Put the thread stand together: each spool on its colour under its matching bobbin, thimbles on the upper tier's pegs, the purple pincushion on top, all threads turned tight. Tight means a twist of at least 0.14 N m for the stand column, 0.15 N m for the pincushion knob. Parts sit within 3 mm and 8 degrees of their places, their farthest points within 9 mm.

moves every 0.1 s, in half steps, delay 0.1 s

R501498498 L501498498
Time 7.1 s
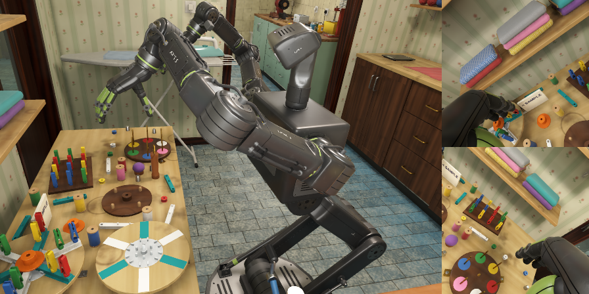C529 R464582536500600501404500472096t515488623i521606624m504606625r487607622l472604602e532577585 L441583435500600500596500528096t515512623i521394624m504394625r487393622l472396602e503560380

B500497498
B500490493
B500481486
B499472480
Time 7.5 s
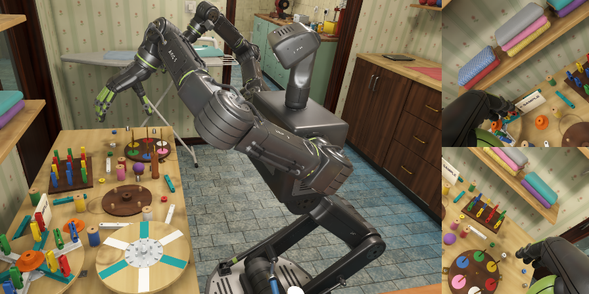C529 R464582539500600501404500474096t515488623i521606624m504606625r487607622l472604602e533577587 L440583439500600501596500527096t515512623i521394624m504394625r487393622l472396602e501560383

B499464474
B499457469
B499451465
B498447462
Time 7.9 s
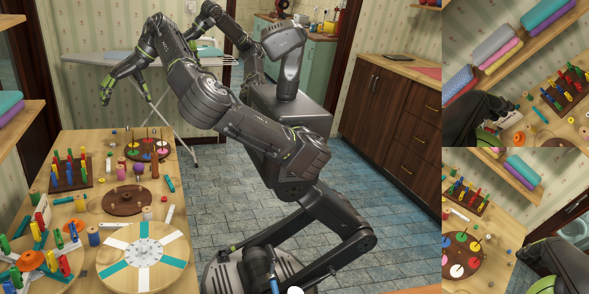C529 R468582569500600501401500483096t515488623i521606624m504606625r487607622l472604602e541577610 L433583471500600500598500517096t515512623i521394624m504394625r487393622l472396602e489560410

B498445460
B498445460
B498446461
B498448463
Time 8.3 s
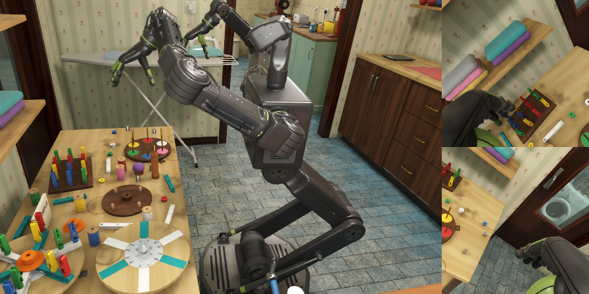C529 R475582600500600500400500494096t515488623i521606624m504606625r487607622l472604602e551577629 L430583506500600500600500507096t515512623i521394624m504394625r487393622l472396602e480560435

B498453466
B499458470
B499465475
B499473480
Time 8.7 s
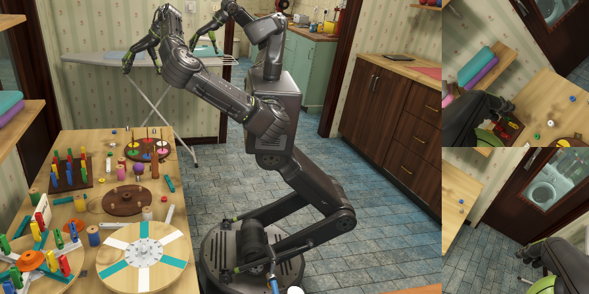C529 R485582628500600500400500504096t515488623i521606624m504606625r487607622l472604602e564576650 L431583539500600500600500496096t515512623i521394624m504394625r487393622l472396602e473560464

B500483487
B500492494
hold
hold
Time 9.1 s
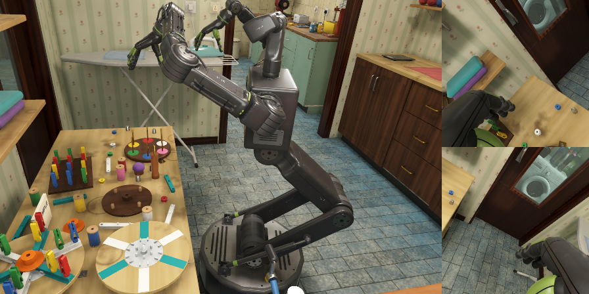C529 R489582636500600500400500508096t515488623i521606624m504606625r487607622l472604602e571576657 L432583549500600500600500493096t515512623i521394624m504394625r487393622l472396602e471560475

hold
hold
hold
hold
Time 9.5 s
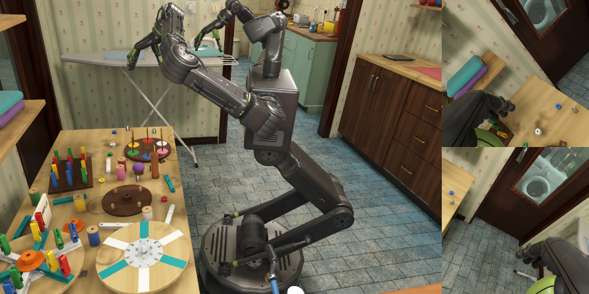C529 R489582636500600500400500508096t515488623i521606624m504606625r487607622l472604602e570577658 L432583549500600500600500493096t515512623i521394624m504394625r487393622l472396602e471560476

hold
hold
hold
hold
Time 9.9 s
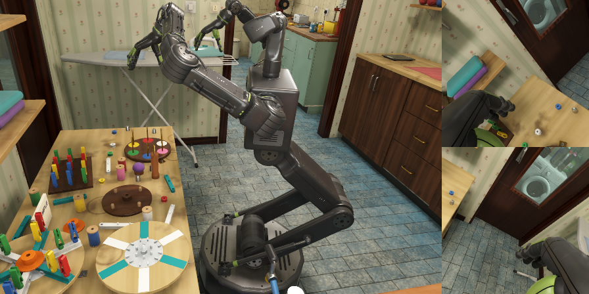C529 R489582636500600500400500508096t515488623i521606624m504606625r487607622l472604602e570577658 L432583549500600500600500493096t515512623i521394624m504394625r487393622l472396602e471560476

R501492498 L501492498
R501478498e500484500 L501480498e501482503
R501464498e500468500 L501464498e501466503
R501452498e500456500 L501452498e501456504
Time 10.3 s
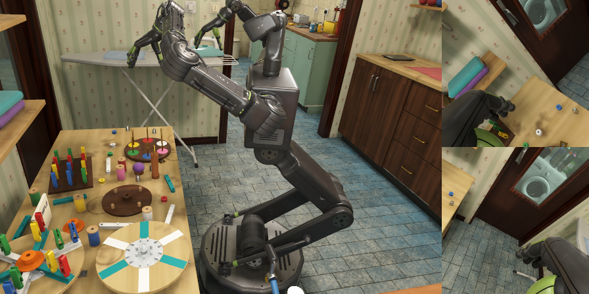C529 R489578636500600500400500508096t515488623i521606624m504606625r487607622l472604602e571572657 L432579549500600500600500493096t515512623i521394624m504394625r487393622l472396602e471556476

R499450496e500454500 L501450498e501456504
R499452496e500458500 L501454498e501456503
R501456498e500462500 L501458498e501460503
R501460498e500464500 L501460496e499462502
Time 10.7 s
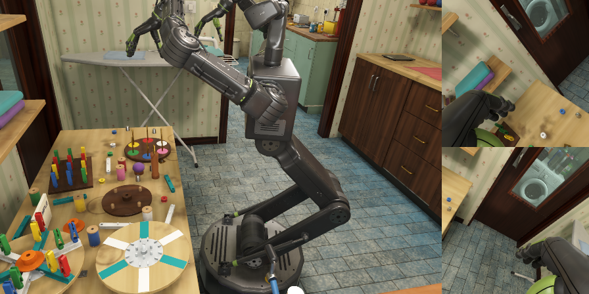C529 R489568636500600501400500508096t515488623i521606624m504606625r487607622l472604602e570564657 L432570549500600500600500493096t515512623i521394624m504394625r487393622l472396602e472549476

R501462498e499466502 L501462496e499462502
R501462496e499466502 L501464496e499462502
R501470496e499474504 L501470498e498466499
R501484498e498488506 Le496478499
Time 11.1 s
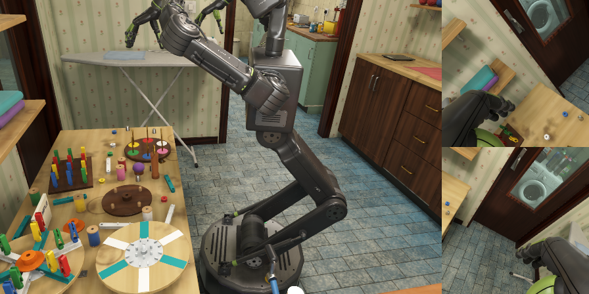C529 R489560636500600500400500508096t515488623i521606624m504606625r487607622l472604602e571556657 L432562549500600500600500493096t515512623i521394624m504394625r487393622l472396602e472540476

hold
hold
hold
hold
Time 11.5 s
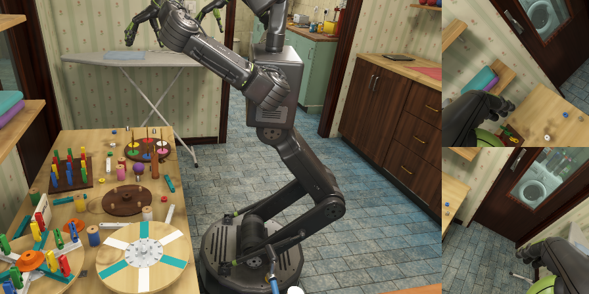C529 R489560636500600500400500508096t515488623i521606624m504606625r487607622l472604602e570554658 L432561549500600500600500493096t515512623i521394624m504394625r487393622l472396602e471538476

hold
B507500500
B520500500
L494500498 B530500500
R484502499 B531500500
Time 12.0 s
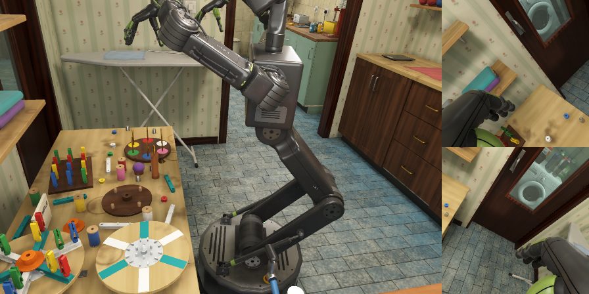C529 R486559636499600501400499508096t515488623i521606624m504606625r487607622l472604602e563554658 L429560549499600500600501493096t515512623i521394624m504394625r487393622l472396602e464538476

B522500500
hold
hold
hold
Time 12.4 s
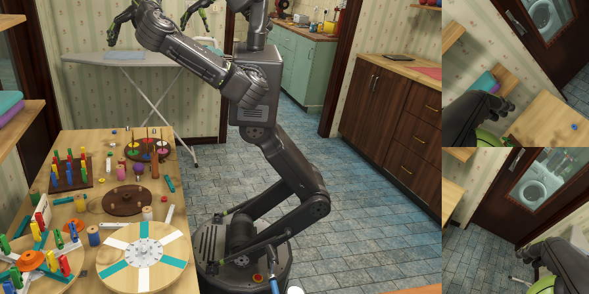C529 R474560637501600500400501508096t515488623i521606624m504606625r487607622l472604602e558555659 L417562550501600500600499493096t515512623i521394624m504394625r487393622l472396602e458537477

hold
hold
hold
hold
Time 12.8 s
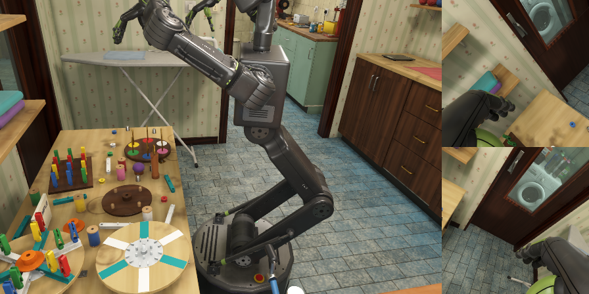C529 R477559637500600501400500508096t515488623i521606624m504606625r487607622l472604602e558554659 L420560550500600500600500493096t515512623i521394624m504394625r487393622l472396602e458538477

hold
hold
hold
hold
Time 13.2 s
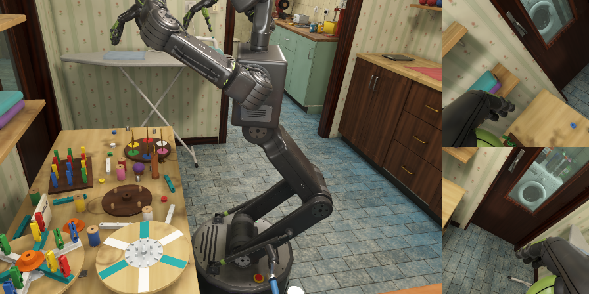C529 R476560637500600500400500508096t515488623i521606624m504606625r487607622l472604602e558554659 L419561550500600500600500493096t515512623i521394624m504394625r487393622l472396602e458538477

Li501500500m501500500r500516501l500505502
R499498497 Li502500500r500544493l502529507
Lm502500500r502563465l506558492
Li502500500r503549448l507559464
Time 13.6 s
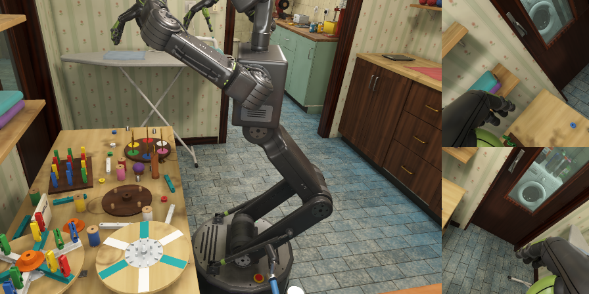C529 R476560637500600500400500508096t515488623i521606624m504606625r487607622l472604602e558554659 L419561550500600500600500493096t515512623i522395624m505394625r487411622l472404606e458538477

Lr502521456l505535455
Lr501504479l501508466
Ll500499486
L501500496t500497501i500504501m500504500r500501495l501500494
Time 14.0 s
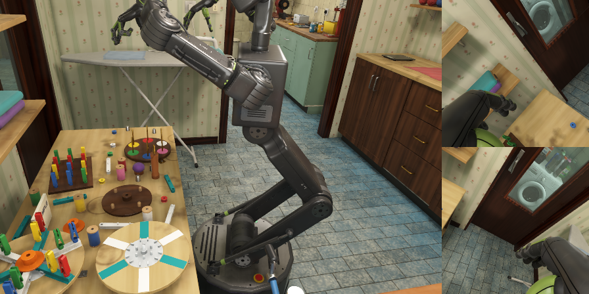C529 R476560637500600500400500508096t515488623i521606624m504606625r487607622l472604602e558554659 L420561550500600500600500493096t515512623i524395624m506394625r490459571l478461566e458538477

L501508490500498500500t500488501i500515501m500512500r500500496
L502518477m500512500
L499536461500494500500t500487500i500511500m500512500
L498552446500492500500t500489500i500511500m500512500
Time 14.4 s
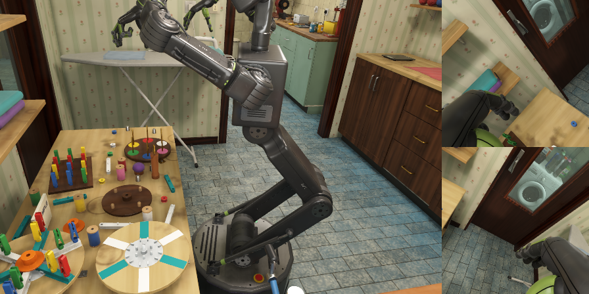C529 R476560637500600500400500508096t515488623i521606624m504606625r487607622l472604602e558554659 L420564547500600500600500495079t515501624i524409626m506405625r490460567l479461560e457540472

L499562436500490500500t500487500i500512500m500512500
L500568432500490500500t500486500i500511500m500512500
L499570430500490500500t500498500i500500499m500501500
L499570430500488500500t500487499i499505499m500506499r500500498l500500499e503534436
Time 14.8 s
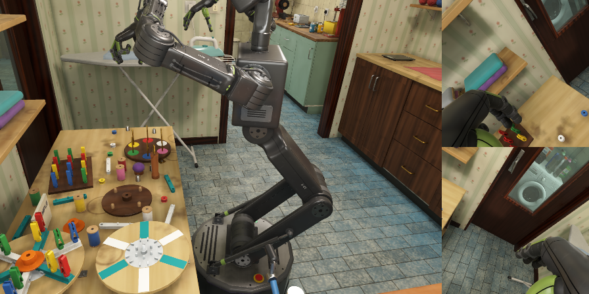C529 R476560637500600500400500508096t515488623i521606624m504606625r487607622l472604602e558554659 L419577535500600500600500501054t515488624i524420626m506418625r490460567l479461560e456546461

L499570430500488500500t500497500i500503500m500505500r500500499l499500500e508530439
L499570430500490500500m500505500l500500501
L499570430500490500500t500497500i500502500m500502500l500500501
L499570430500488500500t501483497i499508499m500507498r500499498l501499498
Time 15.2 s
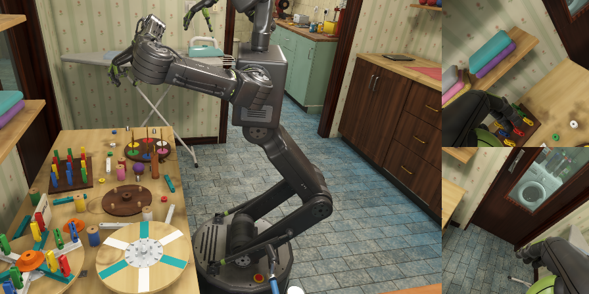C529 R476560637500600500400500508096t515488623i521606624m504606625r487607622l472604602e558554659 L418595518499600500599501511043t515482624i524424625m506423625r490460566l478461560e458557444

L499572430500488500500t500497500i500502500m500502500r500500501l500500499
L499572430500488500500t500504500i500499500m500500501r500500501
L498572432500488500500l500500501
L498574434500486500500e525532458
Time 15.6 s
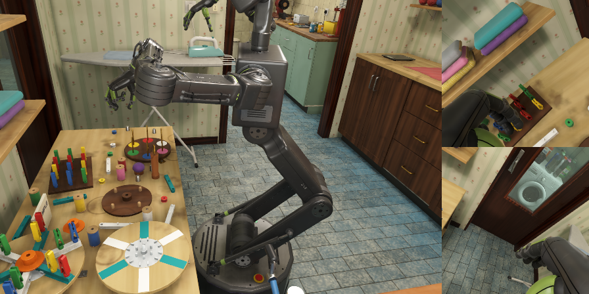C529 R476560637500600500400500508096t515488623i521606624m504606625r487607622l472604602e558554659 L418611503499600500598501520037t515478624i523426625m506426625r490460566l478461559e462567432

L499574442500484500500
L501572456500484500500
L500572468500484500500
L500572477500484500500
